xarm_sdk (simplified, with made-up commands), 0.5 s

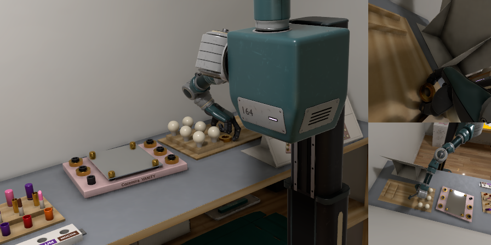R -312 -622 23, 0 0 -100, -61 79 0, 57, tips 15 10 125, 24 82 126, 6 82 125, -10 40 66, -22 39 59. Base. Camera 768 718 677, -53 -79 -32, -82 57 -7
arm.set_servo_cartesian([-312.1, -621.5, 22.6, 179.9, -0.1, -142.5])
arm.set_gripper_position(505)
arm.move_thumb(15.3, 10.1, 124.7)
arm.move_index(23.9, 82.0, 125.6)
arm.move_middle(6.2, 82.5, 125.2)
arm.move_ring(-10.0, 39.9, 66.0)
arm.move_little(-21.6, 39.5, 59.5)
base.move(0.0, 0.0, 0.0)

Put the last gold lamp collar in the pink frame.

arm.set_servo_cartesian([-312.0, -621.5, 22.2, 179.9, -0.1, -142.5])
arm.set_gripper_position(375)
arm.move_thumb(15.3, 16.6, 124.7)
arm.move_index(24.0, 72.5, 125.6)
arm.move_middle(6.2, 72.8, 125.2)
arm.move_ring(-10.0, 40.0, 65.8)
arm.move_little(-21.1, 39.6, 58.6)
